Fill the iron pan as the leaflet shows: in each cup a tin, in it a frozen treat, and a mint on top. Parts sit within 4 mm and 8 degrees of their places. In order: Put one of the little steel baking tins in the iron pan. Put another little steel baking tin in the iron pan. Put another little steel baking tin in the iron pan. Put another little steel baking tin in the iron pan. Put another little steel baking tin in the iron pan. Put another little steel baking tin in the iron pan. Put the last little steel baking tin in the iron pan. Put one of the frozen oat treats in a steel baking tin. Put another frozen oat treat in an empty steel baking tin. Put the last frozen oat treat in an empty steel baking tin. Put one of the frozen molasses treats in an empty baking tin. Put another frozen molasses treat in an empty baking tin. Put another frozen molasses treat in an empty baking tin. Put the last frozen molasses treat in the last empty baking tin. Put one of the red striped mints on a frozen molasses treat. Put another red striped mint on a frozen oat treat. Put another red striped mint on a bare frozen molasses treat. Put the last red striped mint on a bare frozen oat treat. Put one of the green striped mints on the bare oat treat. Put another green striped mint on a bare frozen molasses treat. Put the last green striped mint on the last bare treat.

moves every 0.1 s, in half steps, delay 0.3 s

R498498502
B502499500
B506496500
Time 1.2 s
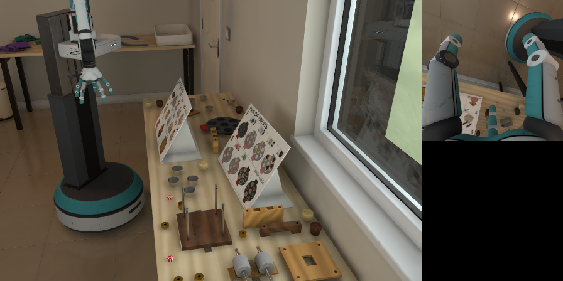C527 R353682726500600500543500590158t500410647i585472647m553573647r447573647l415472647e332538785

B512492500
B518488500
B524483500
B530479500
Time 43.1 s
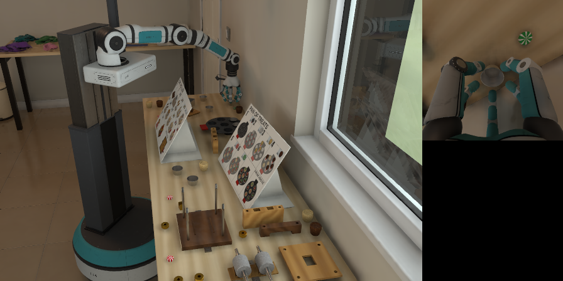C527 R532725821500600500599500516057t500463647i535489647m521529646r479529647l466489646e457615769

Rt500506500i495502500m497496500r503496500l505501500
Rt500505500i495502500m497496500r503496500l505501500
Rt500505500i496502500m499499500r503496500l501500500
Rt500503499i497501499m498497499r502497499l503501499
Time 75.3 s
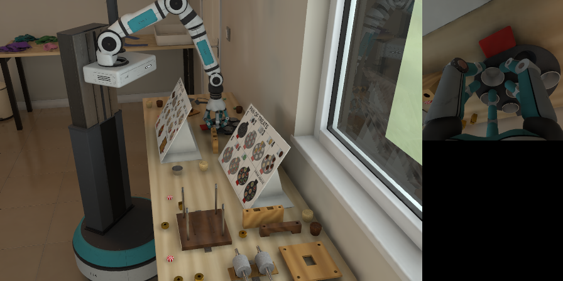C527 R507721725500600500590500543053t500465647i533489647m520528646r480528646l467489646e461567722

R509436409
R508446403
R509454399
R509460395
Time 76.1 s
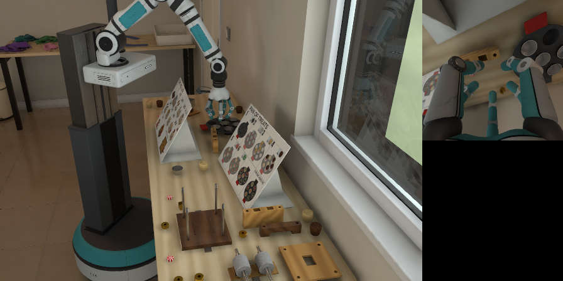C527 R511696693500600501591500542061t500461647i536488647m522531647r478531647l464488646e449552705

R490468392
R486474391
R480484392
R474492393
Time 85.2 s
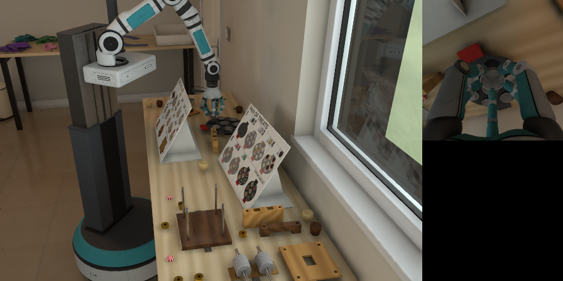C527 R502714742500600500590500543042t500470646i528490646m517523646r483523646l472491646e455560733

R498530498i496502499m498497499r501498499l504501499
R498520498t500501500i499501500m499499500r500499500l501500500
R498512498t500499500i501500500m501500500r500501500l499500500
R498506500m501500500
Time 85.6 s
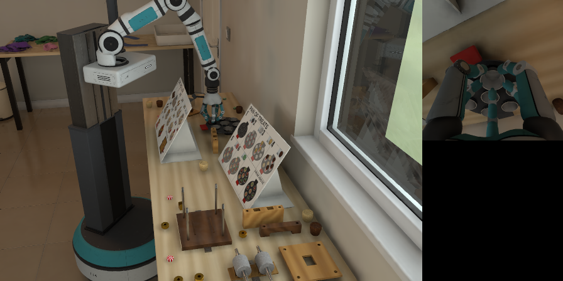C527 R502722742500600500590500543042t500470646i528490646m517523646r483523646l472491646e459566733

Rt500499500m501501500r500501500
Rt500499500i501500500r499501500l499499500
R498498498t500497500i503499500m502502500r498502500l497499500
hold
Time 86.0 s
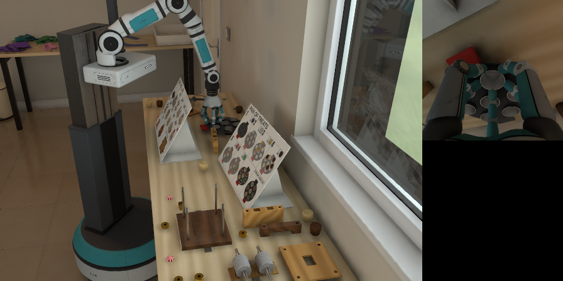C527 R502725742500600500590500543044t500469646i529490647m518524646r483524646l471490646e460569734

Rr498502500
R498496498t500499500i502499500m500502500r499502500
R496484501t500499500i501500500m500502500r499502500l499500500
R495468505
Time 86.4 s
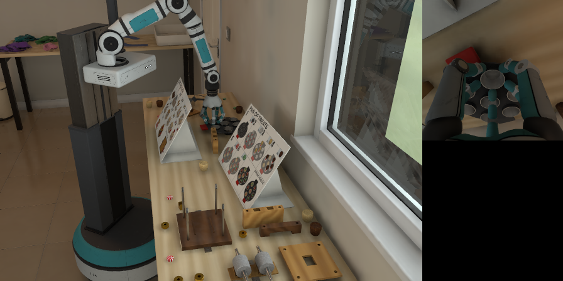C527 R502725742500600500590500543049t500466646i531489647m520526646r481526646l468489646e460569734

R490444520500498500500
R481428538500496500500
R471430562500488500500
R460444581500482500500
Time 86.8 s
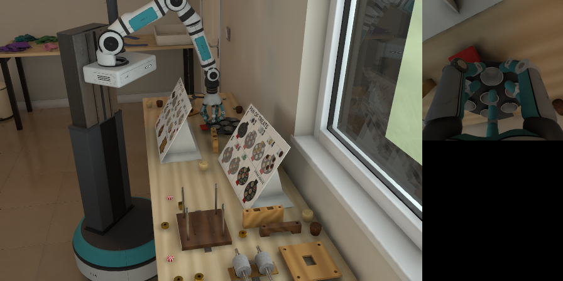C527 R502721743500600500590500543053t500465646i533489647m520528646r480528646l467489646e459567734

R450460589500478500500
R439470589500474502500
R428478583500474502500
R418482574502474500500
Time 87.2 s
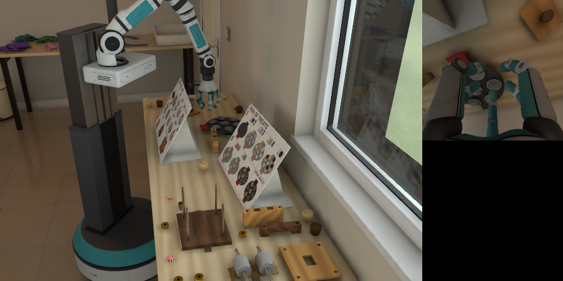C527 R495707758501600500586500551053t500465646i533489647m520528646r480528646l467489646e450556740

R410488564502472500500
R405492557502470502500
R400494551500470502500
R399494549500472500500
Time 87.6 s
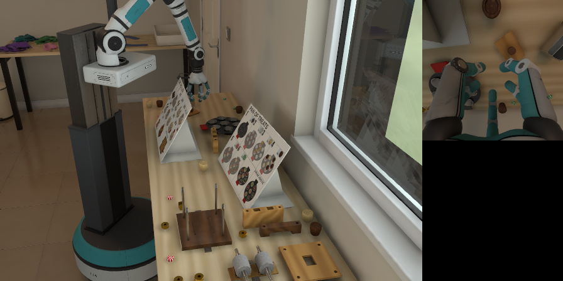C527 R480703775501600500574500567053t500465646i533489647m520528646r480528646l467489646e440551750

R399494548500472500500
R397494546502470502500
R397496548502470502500
R399498548500472502500
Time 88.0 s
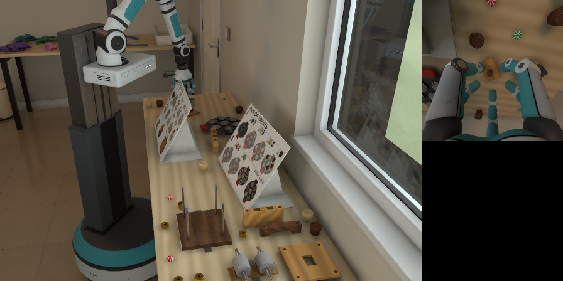C527 R459702786501600499558500581053t500465646i533489647m520528646r480528646l467489646e429546758

R399500548500474502500
R399504548500474502500
R401514547500474502500
R405522546502476502500
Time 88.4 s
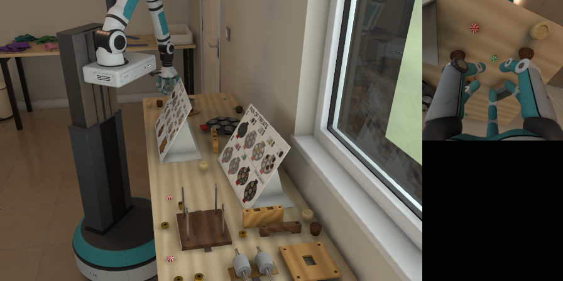C527 R437702797501600499539500592053t500465646i533489647m520528646r480528646l467489646e418544765

R412532543502480502500
R423540537500482500500
R448538524
R472528513502496502500
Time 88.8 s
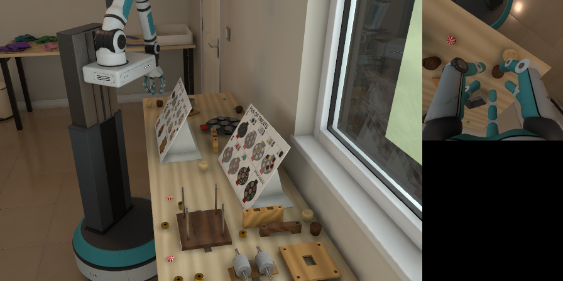C527 R417705807500600500522500598053t500465646i533489647m520528646r480528646l467489646e406546774

R491514504
hold
hold
hold
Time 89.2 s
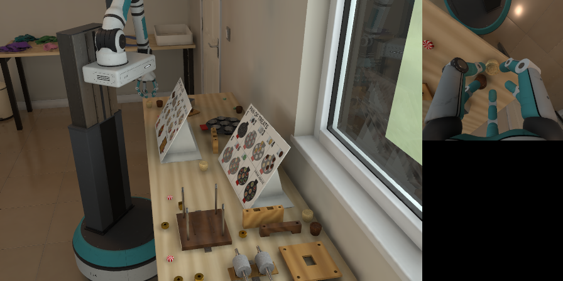C527 R407713812501600500515500599053t500465646i533489647m520528646r480528646l467489646e399552782

hold
hold
R502500498
hold
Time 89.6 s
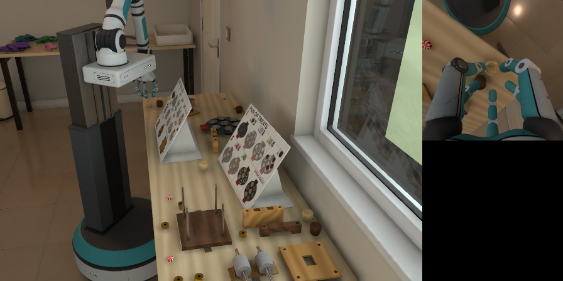C527 R407713812500600500515500599053t500465646i533489647m520528646r480528646l467489646e399552782

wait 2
R501508496t500502500i498501500m499498500r501498500l502501500
R501520496t500503499i495502499m498497499r502497499l504501499
R501534496t500501500i499500500m500500501r500500501l501500500
R501540496t500501500i499500500m500499500r500499500l501500500
R501538496500500500500t500504499i495502498m497496498r503496498l505502498
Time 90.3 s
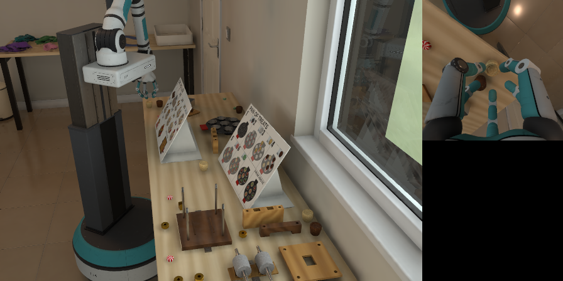C527 R407714812500600500515500599051t500466646i532490647m519527646r480527646l468490646e400553783

R501530496t500500501i501500500m500499500r500499500l500500501
R500520498t500499501r500501501l499500501
R500512498t500500501i501500501m501501501r499501501l499500501
R500506498t500505500i496501501m498498501r502498501l503501500
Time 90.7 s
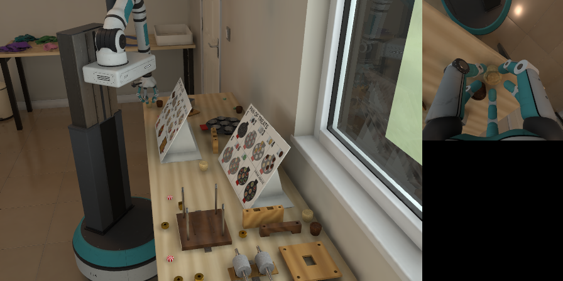C527 R407722811500600500515500599045t500469646i528491646m518525645r482525645l472491645e401560788

R500502498t500508499i492502500m496495500r504494500l507502500
R500500498t500506500i495501500m494492500r506492500l505501500
Rt500505500i495502500m497496500r503496500l505502500
Rt500501499i498501499m499499499r501499499l502501499
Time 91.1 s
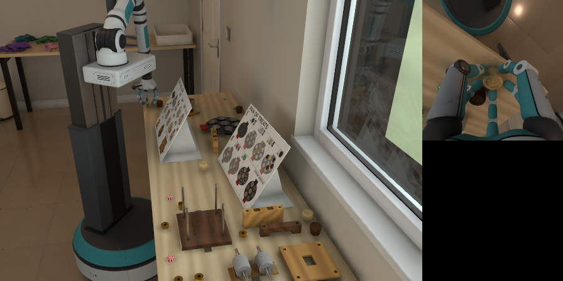C527 R407725811500600500515500599044t500471647i528491647m518525647r482525647l472491647e402563790

Rt500504498i493502497m497496497r504495497l506502497
R502498498t500505497i492503496m495493496r506493496l508503496
R504486497r505493496
R506470497
R519448490l507502497
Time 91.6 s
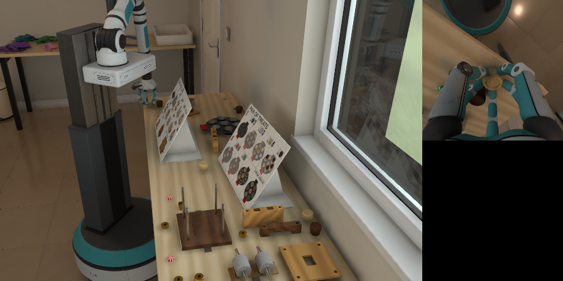C527 R407725811500600500515500599036t500475646i524492647m516522647r484521647l475492646e402563790

R536432485
R559430477
R578438469
R591452465
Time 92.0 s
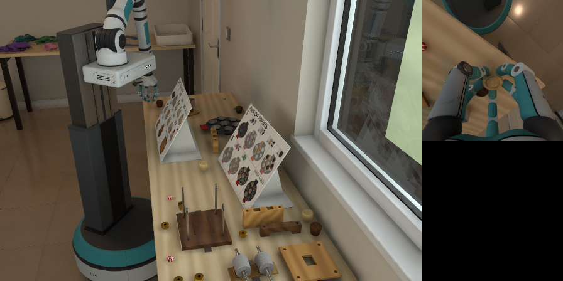C527 R410717810500600500515500599035t500475646i524492646m515521646r484521646l476492646e402558786

R597464463
R599474463
R599478463
R601482463
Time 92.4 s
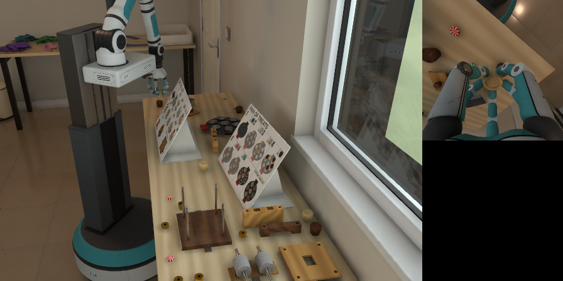C527 R427706804500600500515500599035t500475646i524492646m515521646r484521646l476492646e410547774

R601486463
R601490463
R601492463
R600496459
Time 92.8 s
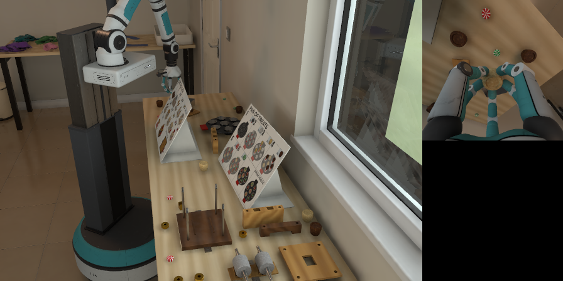C527 R448701797499600500515500599035t500475646i524492646m515521646r484521646l476492646e420545765

R597496455
R595494454
R594492450
R592494446
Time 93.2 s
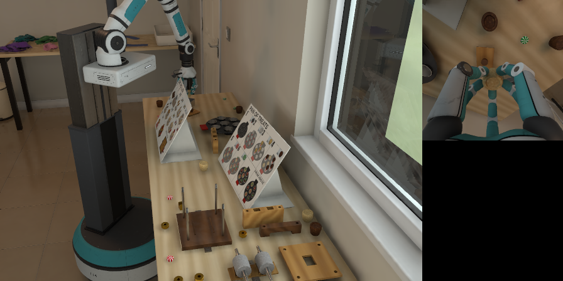C527 R470700788499600500515500599035t500475646i524492646m515521646r484521646l476492646e431547758

R591494444
R589496443
R589498441
R586504439
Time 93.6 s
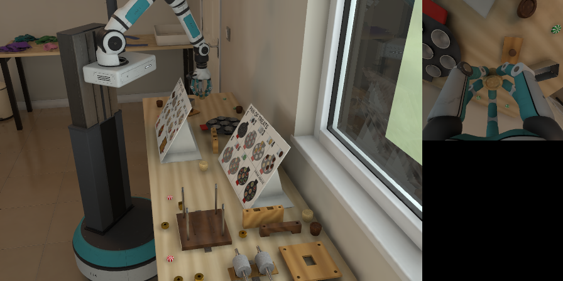C527 R490699778499600500515500599035t500475646i524492646m515521646r484521646l476492646e440551751

R586508439
R582514438
R580522438
R573532444
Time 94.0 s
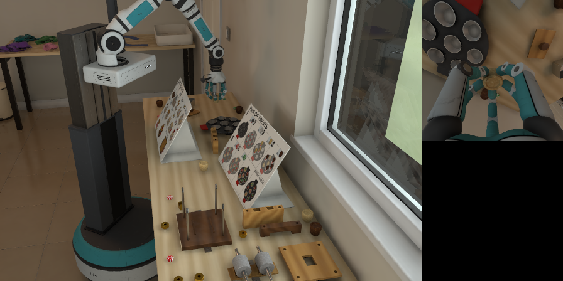C527 R510700765499600500515500599035t500475646i524492646m515521646r484521646l476492646e449556743

R560538452
R538534466
R521524480
R507510493i492502496m497493497r505495497l506503497
